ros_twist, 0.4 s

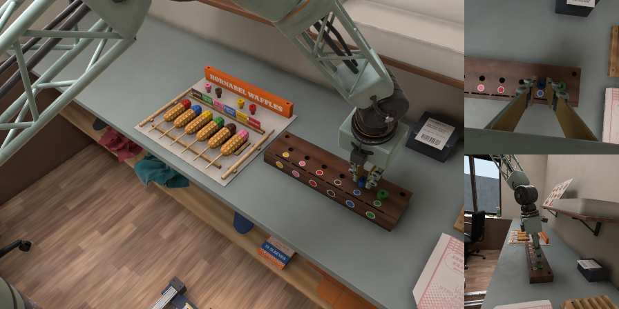R 901 -424 864, 27 0 -96, -3 -100 -1, 23. Camera 252 -576 1622, 48 47 -74, 65 -76 -7

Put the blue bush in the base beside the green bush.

twist: {linear: {x: 0.000, y: 0.000, z: -0.021}, angular: {x: 0.00, y: 0.00, z: 0.00}}
gripper: {position: 0.000}
